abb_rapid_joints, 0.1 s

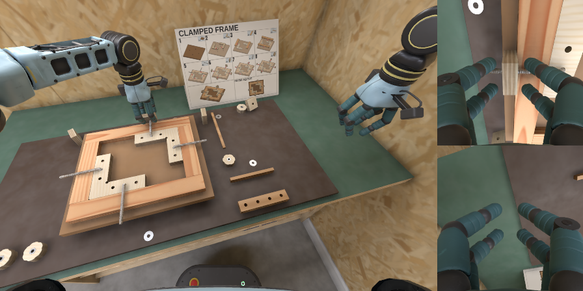R joints 115 70 -103 104 101 -98 -57, 449 -344 197, 0 1 -100, 0 100 1, 17, tips 19 -17 131, 19 17 132, -19 16 131, -19 -16 131. L joints 106 32 -118 65 111 -78 43, 590 238 105, 0 0 -100, -97 -25 0, 31, tips 19 24 131, 19 -24 131, -19 -24 131, -19 23 131. Torso joints 685. Base. Head 0 52. Camera 129 -1 528, 61 0 -79, 0 -100 0
T_ROB_R: MoveAbsJ [115.2,70.4,-102.8,103.8,100.8,-98.3,-57.1], vmax, fine, tool0;
T_ROB_R: g_MoveTo 17.3;
T_ROB_R: Set_thumb [18.6,-16.7,130.9];
T_ROB_R: Set_index [18.6,16.7,131.5];
T_ROB_R: Set_middle [-18.6,16.4,130.9];
T_ROB_R: Set_ring [-18.6,-16.5,131.0];
T_ROB_L: MoveAbsJ [105.6,31.7,-117.8,65.3,110.7,-78.4,42.8], vmax, fine, tool0;
T_ROB_L: g_MoveTo 31.1;
T_ROB_L: Set_thumb [18.6,23.6,131.0];
T_ROB_L: Set_index [18.6,-23.7,131.3];
T_ROB_L: Set_middle [-18.6,-23.6,131.2];
T_ROB_L: Set_ring [-18.6,23.0,130.7];
Set_torso [685.2];
Set_base [0.0,0.0,0.0];
Set_head [0.0,52.0];

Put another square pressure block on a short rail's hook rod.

T_ROB_R: g_MoveTo 17.8;
T_ROB_R: Set_index [18.6,16.9,131.5];
T_ROB_R: Set_middle [-18.6,16.1,130.8];
T_ROB_R: Set_ring [-18.6,-17.1,131.0];
T_ROB_L: MoveAbsJ [107.5,32.6,-116.8,65.6,110.9,-81.0,41.2], vmax, fine, tool0;
T_ROB_L: g_MoveTo 30.2;
T_ROB_L: Set_thumb [18.6,22.6,130.9];
T_ROB_L: Set_index [18.6,-21.7,130.7];
T_ROB_L: Set_middle [-18.6,-21.5,130.7];
T_ROB_L: Set_ring [-18.6,21.5,130.6];
Set_base [0.2,-0.1,0.0];
